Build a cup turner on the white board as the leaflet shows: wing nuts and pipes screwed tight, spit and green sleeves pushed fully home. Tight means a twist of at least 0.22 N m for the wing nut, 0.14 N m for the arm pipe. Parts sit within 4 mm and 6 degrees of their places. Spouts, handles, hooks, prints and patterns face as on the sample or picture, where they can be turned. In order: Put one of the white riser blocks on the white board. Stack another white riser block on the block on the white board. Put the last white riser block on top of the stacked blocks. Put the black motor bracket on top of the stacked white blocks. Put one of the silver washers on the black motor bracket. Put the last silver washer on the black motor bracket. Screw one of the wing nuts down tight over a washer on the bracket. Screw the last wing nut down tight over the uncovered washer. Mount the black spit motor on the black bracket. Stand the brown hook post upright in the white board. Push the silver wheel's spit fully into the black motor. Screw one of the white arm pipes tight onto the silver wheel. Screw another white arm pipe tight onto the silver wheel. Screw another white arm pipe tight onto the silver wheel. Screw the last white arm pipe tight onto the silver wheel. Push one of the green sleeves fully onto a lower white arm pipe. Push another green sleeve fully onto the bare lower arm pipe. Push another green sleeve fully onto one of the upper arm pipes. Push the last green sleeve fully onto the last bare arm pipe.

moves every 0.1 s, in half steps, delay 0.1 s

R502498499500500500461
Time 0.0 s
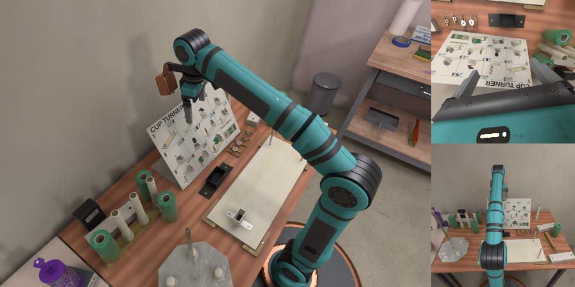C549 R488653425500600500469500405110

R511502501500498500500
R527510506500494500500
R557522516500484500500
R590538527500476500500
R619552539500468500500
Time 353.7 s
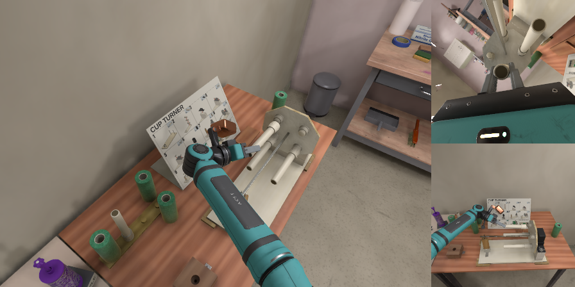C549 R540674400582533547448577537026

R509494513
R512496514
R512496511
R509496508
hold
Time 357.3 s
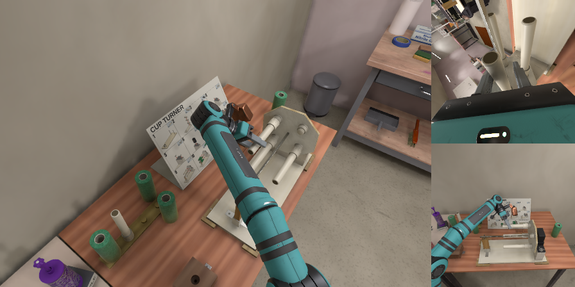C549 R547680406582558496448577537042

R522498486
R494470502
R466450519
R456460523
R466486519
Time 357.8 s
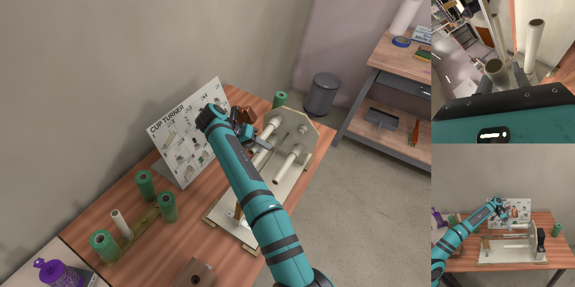C549 R549679405581558496447577537041

R494512502
R518524487
R532534479
R537534475
R532520479
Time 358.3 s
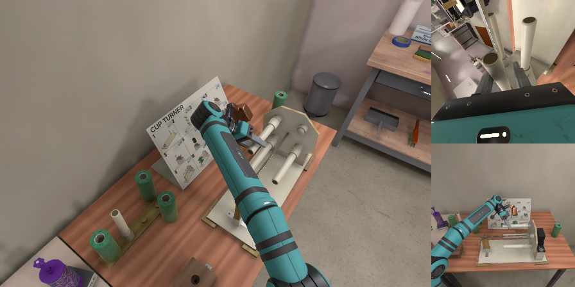C549 R547680406582558496448577537042

R521498484
R493470501
R465450518
R457460524
R466486519
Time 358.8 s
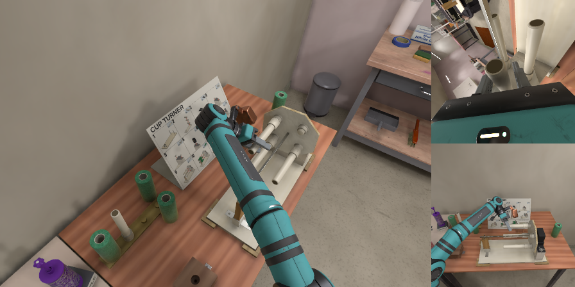C549 R550680404581558496447577537041

R494512502
R518524487
R532534479
R538534477
R534520478
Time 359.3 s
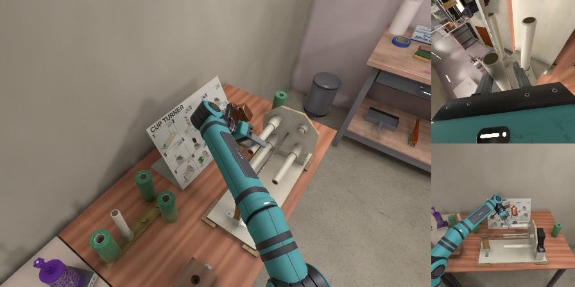C549 R547680406582558496448577537042

R522498486
R493470501
R465450518
R457460524
R466486519
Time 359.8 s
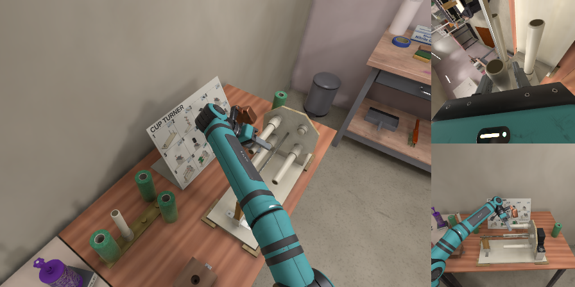C549 R550680404581558496447577537041

R494512502
R518524487
R532534479
R538536477
R532520479
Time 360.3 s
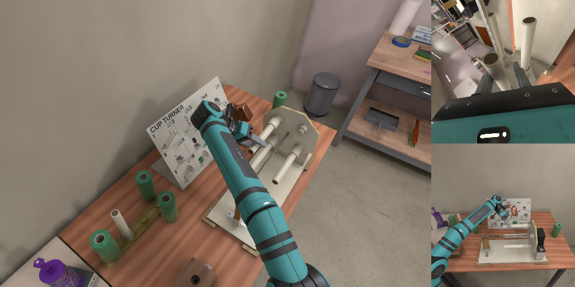C549 R547680406582558496448577537042

R522500486
R493470501
R466450519
R456460523
R466486519
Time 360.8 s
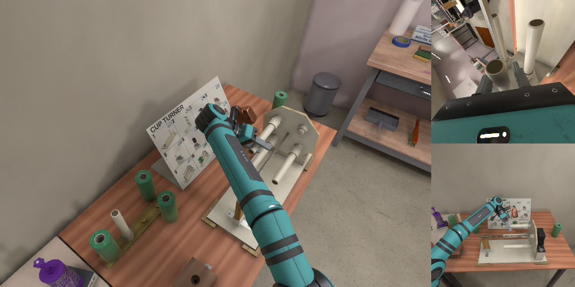C549 R549679405581558496447577537041

R494512502
R519524488
R532534479
R538536477
R534520478
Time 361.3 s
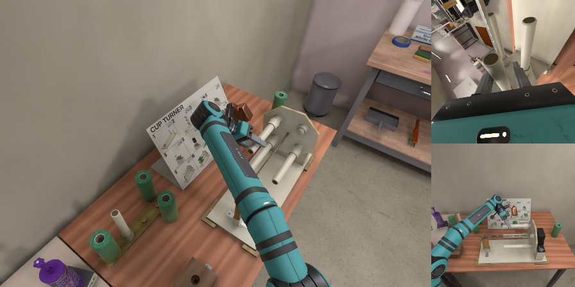C549 R546679407582558496448577537042

R522498483
R493468501
R465448518
R456460526
R465486520
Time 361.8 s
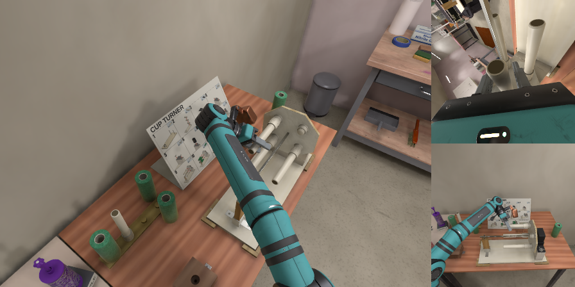C549 R549679405581558496447577537041

R482502510
hold
hold
hold
R512512492
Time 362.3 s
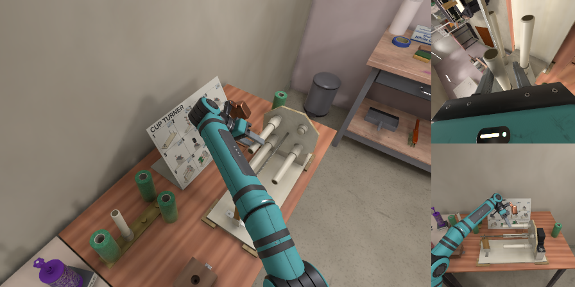C549 R544677408582558496448577537041

R524522484
R535534477
R538534474
R534520478
R525500483
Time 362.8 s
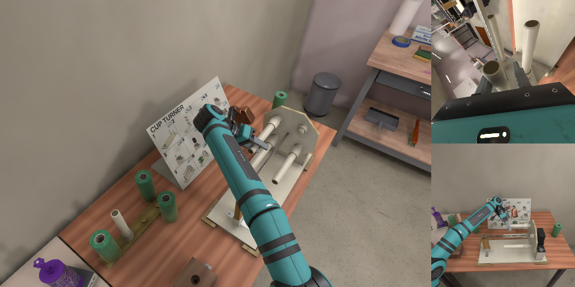C549 R549682405582557496448577537041

R511482491
R495468497
R484464503
R480466507500500500460
R486474505
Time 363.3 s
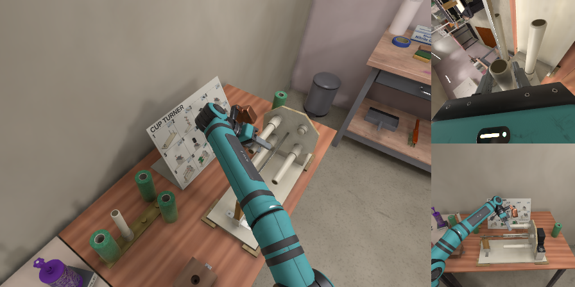C549 R549679404581558496447577537038

hold
R496488498
R496490498503500500500
R494492500508500509500
R494494500516500518500
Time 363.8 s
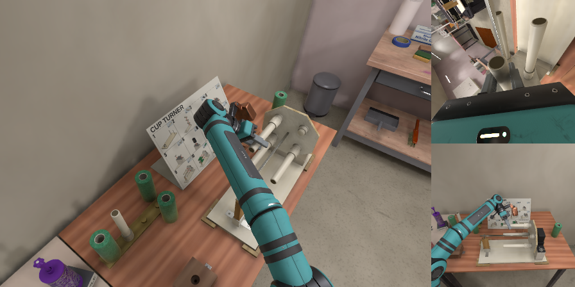C549 R548677405581558496447576537026

R494494500529500536500
R492496499538500549500
R492494499544500560500
R490494501548500564500
R490494501548500567500
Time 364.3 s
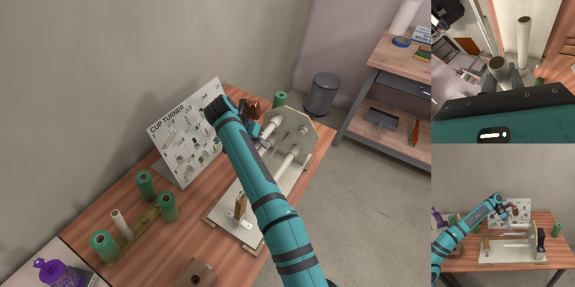C549 R547678406562578509429550549026

R490492501547500565500
R492490499542500557500
R494490500534502545500
R496490498522502528500
hold
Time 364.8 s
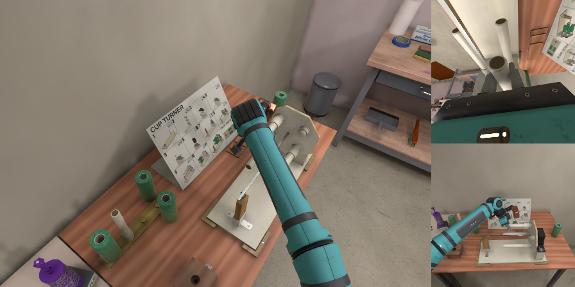C549 R546678407529590533418506557026

hold
hold
hold
R500492494501500502514
hold
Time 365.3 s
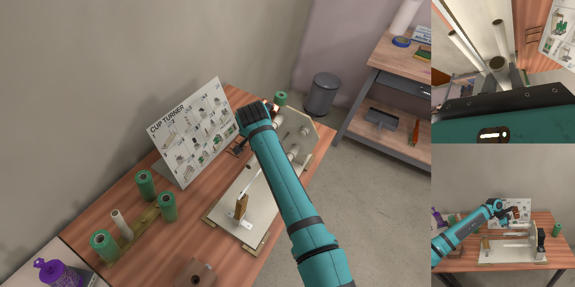C549 R546678407525590536418500558026

hold
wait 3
R502496496
hold
hold
R503498495491500487500
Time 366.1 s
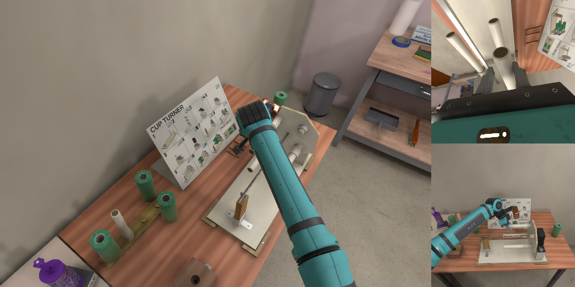C549 R546677407525590536418500558040

R506500495479500470500
R508502493465500448500
R509500495453500432500
R509496492444500421500
R509492492441502418500
